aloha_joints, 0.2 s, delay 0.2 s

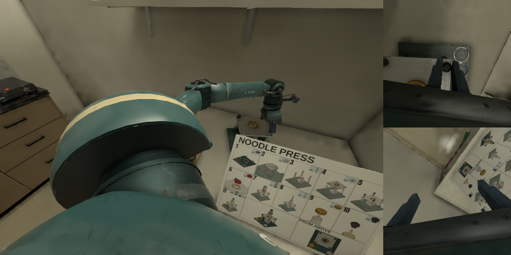R joints 132 27 -115 104 -55 79 -115, 407 -91 360, 0 0 -100, 0 100 0, 110. L joints 68 50 -67 64 -96 72 -28, 603 369 150, 26 -21 -94, -61 -79 1, 16. Torso joints 473. Base. Head 66 42. Camera 63 77 588, 30 69 -66, 92 -40 0
[1.188, 0.870, -1.169, 1.121, -1.671, 1.254, -0.482, 0.15, 2.303, 0.471, -2.009, 1.813, -0.955, 1.387, -2.003, 1.00, 0.473, 0.000, 0.000, 0.000, 1.159, 0.726]

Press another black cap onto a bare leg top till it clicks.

[1.174, 0.869, -1.171, 1.118, -1.672, 1.238, -0.486, 0.00, 2.303, 0.471, -2.009, 1.813, -0.955, 1.387, -2.003, 1.00, 0.473, 0.000, 0.000, 0.000, 1.159, 0.726]
